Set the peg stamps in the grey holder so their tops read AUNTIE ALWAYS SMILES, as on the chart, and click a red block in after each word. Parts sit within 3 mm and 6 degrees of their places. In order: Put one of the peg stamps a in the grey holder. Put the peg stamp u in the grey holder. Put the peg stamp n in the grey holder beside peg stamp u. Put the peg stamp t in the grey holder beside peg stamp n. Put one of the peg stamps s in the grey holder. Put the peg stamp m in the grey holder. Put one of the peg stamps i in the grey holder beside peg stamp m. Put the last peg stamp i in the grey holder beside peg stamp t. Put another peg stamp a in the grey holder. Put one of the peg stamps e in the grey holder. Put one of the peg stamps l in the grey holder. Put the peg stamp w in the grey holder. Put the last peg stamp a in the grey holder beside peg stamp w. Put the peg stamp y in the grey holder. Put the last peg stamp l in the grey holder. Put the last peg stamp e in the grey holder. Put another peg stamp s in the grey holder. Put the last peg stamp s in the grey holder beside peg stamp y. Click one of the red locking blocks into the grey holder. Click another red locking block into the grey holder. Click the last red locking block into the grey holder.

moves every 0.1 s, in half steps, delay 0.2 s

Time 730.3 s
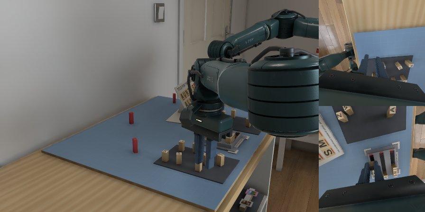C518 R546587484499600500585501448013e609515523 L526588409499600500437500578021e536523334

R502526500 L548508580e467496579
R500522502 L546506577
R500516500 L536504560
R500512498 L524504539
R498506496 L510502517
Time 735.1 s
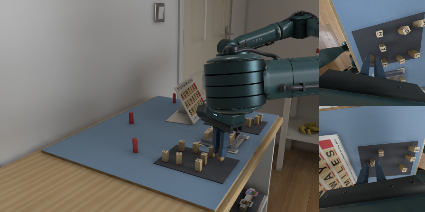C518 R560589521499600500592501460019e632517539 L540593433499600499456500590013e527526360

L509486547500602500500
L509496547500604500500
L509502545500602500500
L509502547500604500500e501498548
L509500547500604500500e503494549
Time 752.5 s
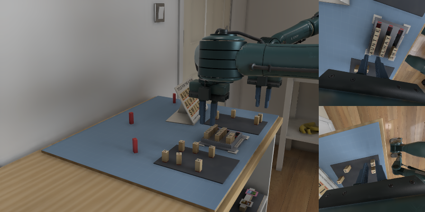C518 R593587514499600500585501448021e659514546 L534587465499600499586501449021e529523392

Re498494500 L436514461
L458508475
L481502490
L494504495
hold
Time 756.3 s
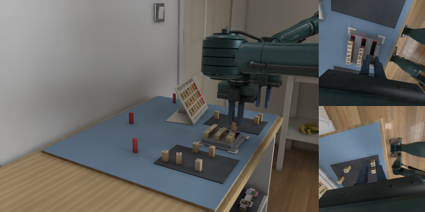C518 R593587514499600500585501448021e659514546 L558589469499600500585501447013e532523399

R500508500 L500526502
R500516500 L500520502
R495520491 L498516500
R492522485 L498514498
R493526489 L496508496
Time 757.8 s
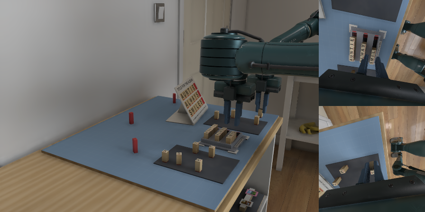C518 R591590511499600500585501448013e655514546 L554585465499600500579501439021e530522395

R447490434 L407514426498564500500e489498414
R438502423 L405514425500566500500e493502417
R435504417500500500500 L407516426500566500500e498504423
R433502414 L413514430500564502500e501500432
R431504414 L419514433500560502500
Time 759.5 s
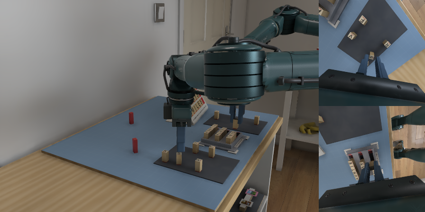C518 R559586471499600500585501448013e610512524 L514590434500600499493499400021e527523360

R502532500
R500530500
R500526500
R500520500
R500516500
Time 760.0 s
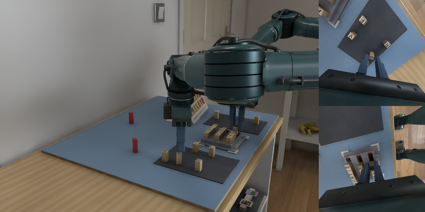C518 R559592472499600500585500448013e610515524 L514590434500600499493499400021e527523360

R498512498
R498506496
R498502496500500500510
R498500498500500500508
hold
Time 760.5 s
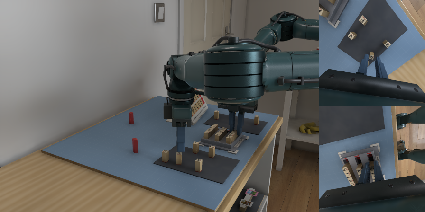C518 R559595471499600500585501448013e609517523 L514590434500600499493499400021e527523360

hold
R502498500500502500500
R504486504500514500500
R507472511500530500500 L500502500
R516466520500554500500 L500512500
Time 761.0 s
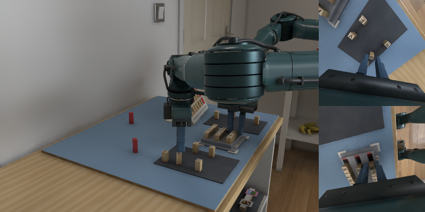C518 R559595471499600500584500446021e609517523 L514590434500600499493499400021e527523360

R523468529500578500500 L500522500
R526480535500592500500 L500528500
R528494537500598500500e533484526 L500530500
R530500537502602500500 L500522500
R530500535500602500500 L500510500500500502479
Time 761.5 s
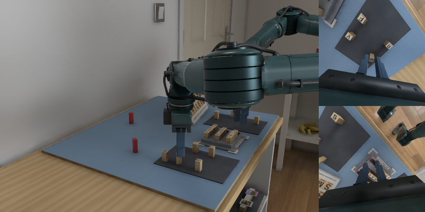C518 R564588478499600500536500407021e615513528 L514595433500600499493499400021e527525361

R530502537500602498500 L500504500
R530502537500604498500 L504498502500498500500
R530502537500602500500e538490520 L513482511500492500500
R530502537500602500500 L529462525500482500500
R528502535500602500500 L555450550500464500500
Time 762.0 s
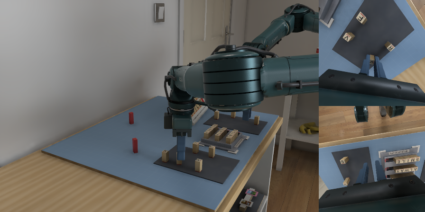C518 R572588488499600500446500416021e625511535 L514597434499600499495499400013e527526361

R530502537500602498500 L579452571500448500500e494478560
R530502537500602498500 L594472582500440500500e497482580
R530502537500602500500 L601490587500436500500e500496591
R526502535502598500500 L601500587500434498500e508504595
R525500533502588500500 L601500589502434498500e515502600
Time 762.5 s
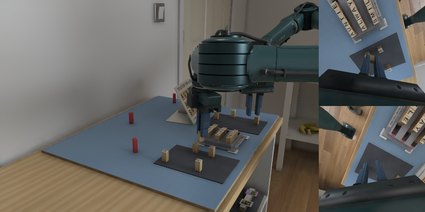C518 R580589497499600500400499494021e636509540 L533587450499600499535499406013e526522373

R520500522500566500500 L597500585502436500500
R512502515500542500500 L588500576500442500500
R505502507500520498500 L564500557500456500500
L540500537500470500500
R498500500500500500500 L518500516502486500500
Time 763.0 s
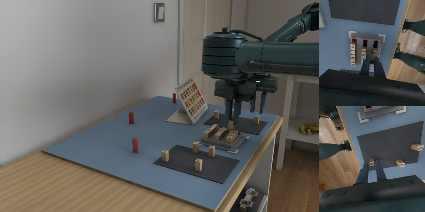C518 R586589504499600501415498552021e645510543 L558587471499600499579500439013e532523400

L506500505
R500500500
hold
L500502500
L500512500
L500524502
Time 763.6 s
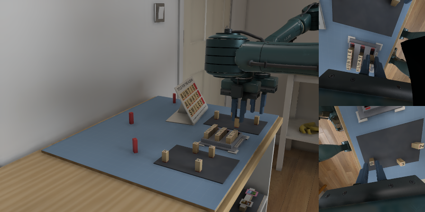C518 R586589504499600501415499553021e645510543 L562587475498600500585501447013e534523405

L500530502
L500530500
L500526500
L500520500
L500516498
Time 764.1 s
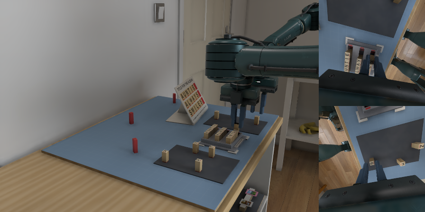C518 R586589504499600501415499553021e645510543 L562593475499600500585501447013e535527406

L498514498
L498508498
L496502496
R500510500
R500522498 L498502498500500500510
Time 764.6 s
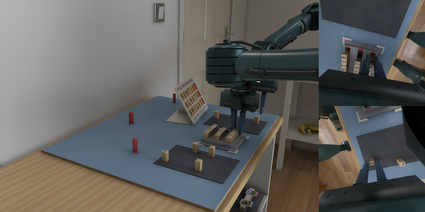C518 R586589504499600501415499553021e645510543 L562596474499600500584501447013e535529406

R500530500 L498502500500500500508
R500530500 L500500500
R500520500 L500492500
R500512500500500500479 L500482500e498486498
L500468500e498474500
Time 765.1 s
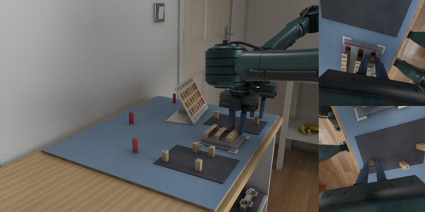C518 R585595504499600501415499553021e644512543 L562597474499600500584501446021e534529405

R500502500500498500500 L498458498
R496498498500488500500 L492452485
R491496493500472500500 L479446468500500500529
R480494484500446500500 L464446438
R472492477500422500500e465490486 L447444412
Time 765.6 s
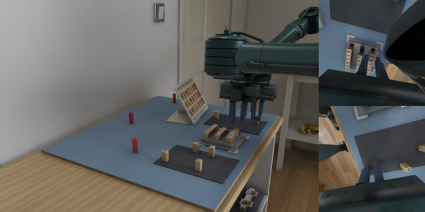C518 R585596504499600501413499550013e643513543 L561588473499600500585501447021e533523403

R467488474500406500500 L437446395
R465486474500402500500 L435448390e485472378
R465488474500398500500 L437448391e495474377
R465490474500398500500 L442452401e505480394
R465488472500400500500 L456466425e509488420
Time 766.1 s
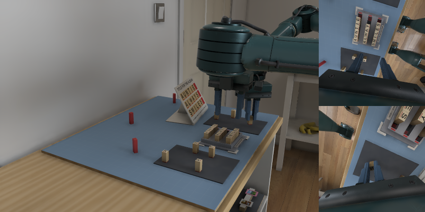C518 R578593498499600501402499482013e635511540 L547573450499600500585501447050e527516377

R465488472498400500500 L473480453
R465488474498398500500 L486490478
R465490472500396502500
R465490472500400502500e468498478
R465488474500398500500e466498476
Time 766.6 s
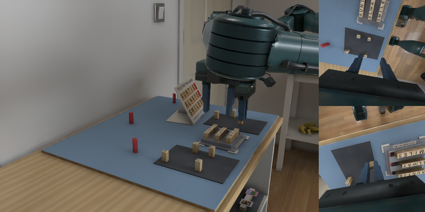C518 R568590491500600500457500410013e625511535 L537565433499600500585501447050e528513358

R465488474500398500500e468500476
R465488472500400500500e470502477
R467490474500402500500e472502477
R468490476500410500500
R478492482498434500500
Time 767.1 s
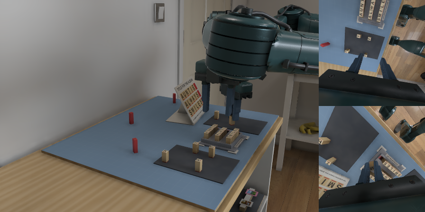C518 R559587483499600500546501411013e616512529 L537565433499600500585501447050e528513359

R485496488498458500500
R492498495500480502500
hold
R500500500500498500500
hold
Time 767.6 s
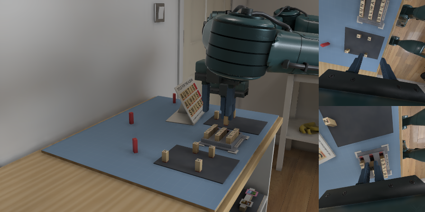C518 R554586479499600500585501447013e611513525 L537565433499600500585501447050e528513359

R500500500
R500502500 L498500500500500500471
R500512500 L485506504500504500500
R500524500 L466514512500510500500
R500530500 L437526525500520500500
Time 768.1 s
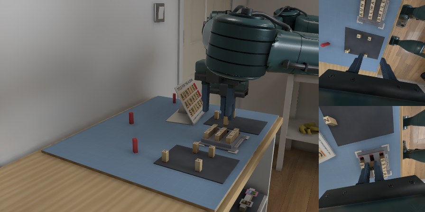C518 R554586479499600500585501448013e611513525 L536565433499600500584501446045e528513359

R500530500 L408538534500528500500
R502526502 L391546539498532500500e493522549
R500522500 L385548540500534502500e494520560
R500516500 L383548544500536502500e496522570
R500512498 L385550542500536502500e502524579
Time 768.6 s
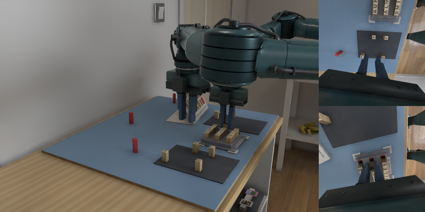C518 R554593480499600500585501448013e611516525 L515574442500600499571499429021e527517366

R498506498 L397544539502532500500
R496504496 L408538534502528502500
R496500496 L425530528502524502500
L446524520500516502500
R500500498500500500510 L466514512500510502500
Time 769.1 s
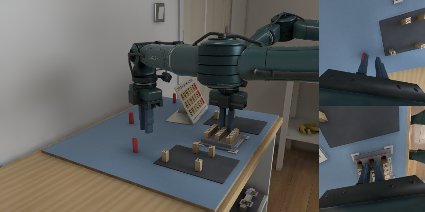C518 R553595479499600500585501448013e610518524 L488585452500600499548499412021e528524387

R500500498500500500508
hold
R500500500 L500500500
R500498500
R500492500
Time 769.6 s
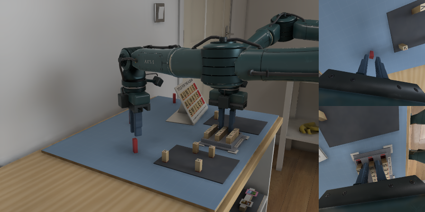C518 R553595478499600500585501448021e609518524 L483588454499600499542499409021e531526397

R500480500
R500470502
R503462508
R510458519
R524456541
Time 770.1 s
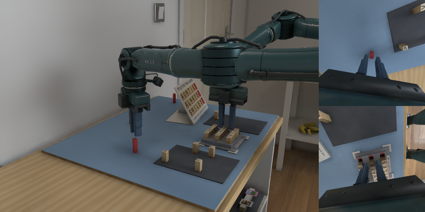C518 R553590479499600500585501448021e610516524 L482588454499600499542499409021e531526397

R541456567
R553456586500500500529
R558456595
R560456599e594478546
R558458599
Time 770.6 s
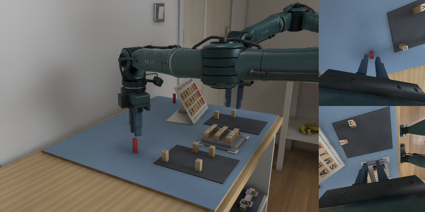C518 R563579495498600500585501448029e623510533 L483588454499600499542499409021e531526397

R558458597
R554460592
R544466575
R531478552
R517488530
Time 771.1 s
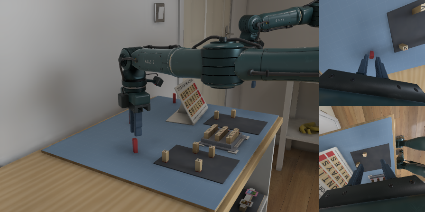C518 R578567520498600500585501448050e649507543 L483588454499600499542499409021e531526397

R507496513
R502498502
hold
hold
L500512500
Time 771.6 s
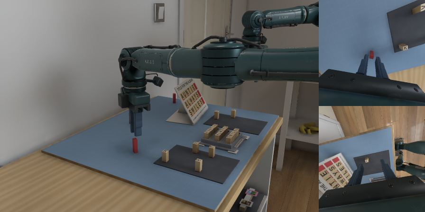C518 R582565525499600500585501448050e655507544 L483588454499600499542499409021e531526397

L500524500
L500538500
L500540502
L500530500
L500514500500500500479
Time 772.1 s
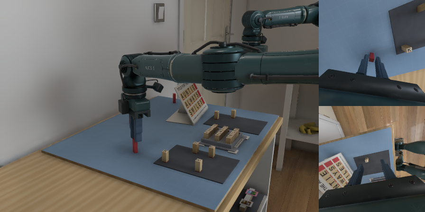C518 R582565525499600501585501448050e655507544 L483594454499600499542499409021e531529397

hold
hold
hold
L502498502
L513490505500496500500
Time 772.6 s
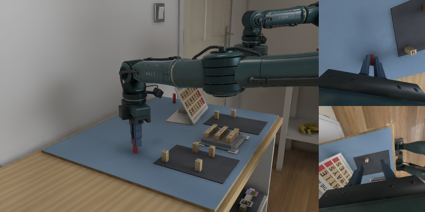C518 R582565525499600501585501448050e655507544 L483596454499600499542499409012e532531398

L533480510500492500500
L564464519500488500500e486472458
L592452528500482500500e486464462
Re500494498 L611456532500478500500
L619470535500476498500
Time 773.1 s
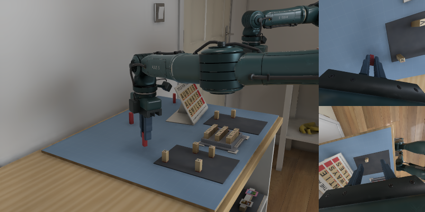C518 R582565525499600501585501448050e655507544 L492591457498600499548500412012e530528393

L619484535500476498500
L619496537500476498500
L621500537500474498500
L621500537500474498500
L619500537500476498500
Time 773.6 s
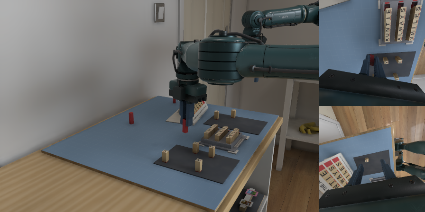C518 R582565525499600501585501448050e655506544 L523586466498600499566501425012e529523390

L619500537500476500500
L613500534500476500500e519498550
L603500531500478498500e521494551
L578500522500484498500
L547500513500490500500
